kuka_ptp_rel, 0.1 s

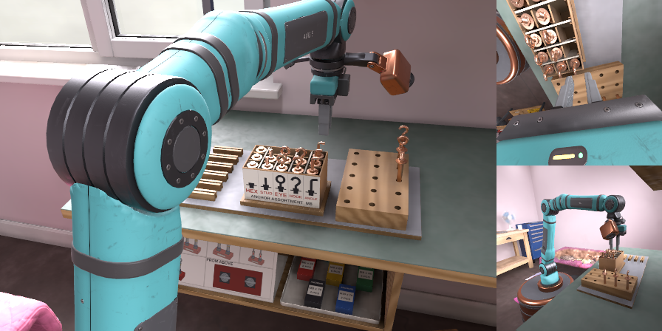R joints 15 13 84 0 83 80, 769 -193 175, 0 1 -100, 100 -9 0, 22. Base. Camera -90 -241 613, 82 21 -53, 21 -98 -6

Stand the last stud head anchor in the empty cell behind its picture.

PTP_REL {A1 1.66, A2 0.69, A3 -0.90, A4 0.01, A5 0.22, A6 -1.66}
